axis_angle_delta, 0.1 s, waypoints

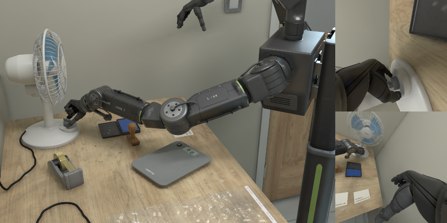R 407 61 365, 0 0 -100, 100 0 0, 81, tips 13 -10 103, 18 89 104, 3 90 105, -11 90 102, -24 88 86. L 756 390 49, 53 52 -67, -69 72 1, 27, tips 12 -12 104, 12 -66 105, 5 -37 62, -8 -34 55, -18 -33 50. Camera -217 1405 760, 43 -79 -45, -88 -47 -2

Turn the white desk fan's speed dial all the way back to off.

right position: 0.0 0.0 0.0
left position: 0.0 0.1 0.1; rotation: -0.03 -0.02 -1.00 15.7; gripper: 2.7; thumb: 0.0 0.1 0.0; index: 0.0 0.0 0.0; middle: 0.0 0.0 0.0; ring: 0.0 0.0 0.0; little: 0.0 0.0 0.0
